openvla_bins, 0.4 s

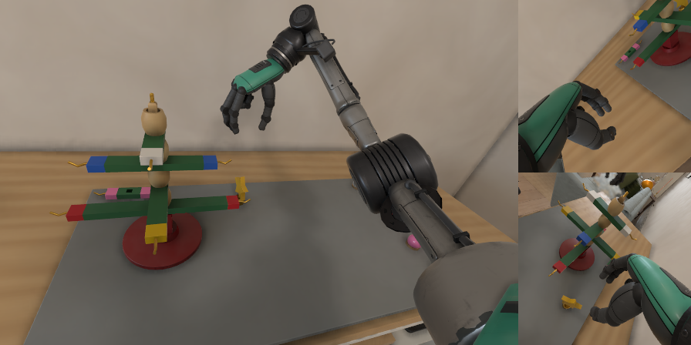R -23 -103 527, -15 83 54, -89 13 -44, 51, tips 15 14 125, 24 80 126, 6 80 126, -10 40 66, -22 39 59. L -420 55 200, -14 82 55, 3 56 -83, 26, tips 15 -27 124, 24 -67 125, 6 -68 125, -10 -40 66, -22 -39 60. Base. Head -34 21. Camera 436, 15 -83 -54

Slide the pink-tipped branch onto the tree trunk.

124 153 144 126 127 128 135 128 128 128 128 128 128 128 128 128 128 128 128 128 128 128 124 154 144 126 128 128 68 128 128 128 128 128 128 128 128 128 128 128 128 128 128 128 128 128 128 128 128
